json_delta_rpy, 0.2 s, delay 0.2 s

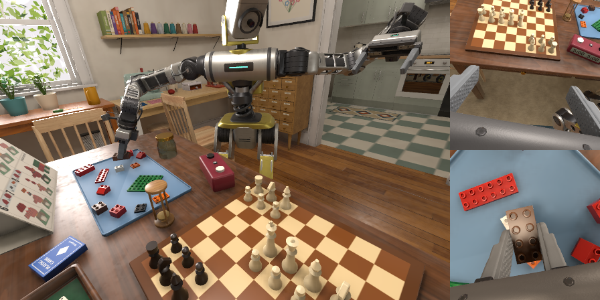R 351 -456 70, 15 -36 -92, -92 -39 1, 30. L 266 434 352, 62 -50 -61, -65 -76 -4, 110. Base. Camera 986 155 428, -87 -23 -43, -23 97 -6

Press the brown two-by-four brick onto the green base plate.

{"right": {"position": {"x": 10.5, "y": 16.7, "z": -0.8}, "rotation": {"roll": -0.1, "pitch": 0.1, "yaw": 7.9}, "grip": 0.01}}
